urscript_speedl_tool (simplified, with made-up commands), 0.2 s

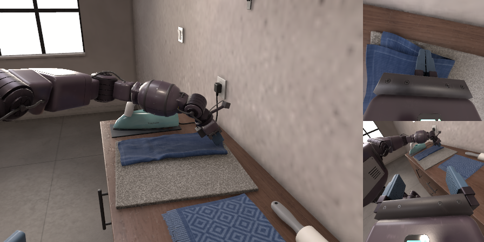R -215 230 225, 24 7 97, 97 8 -24, 94. L 143 496 985, 53 84 15, 26 0 -96, 0. Camera 1395, 0 39 92, 100 -1 0

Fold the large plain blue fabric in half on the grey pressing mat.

right: speedl(in_tool([0.000, 0.000, 0.000, 0.00, 0.00, 0.00]), a=5)
right: rq_move(0)
left: speedl(in_tool([0.000, 0.005, 0.003, 0.00, 0.00, 0.00]), a=5)
left: rq_move(241)
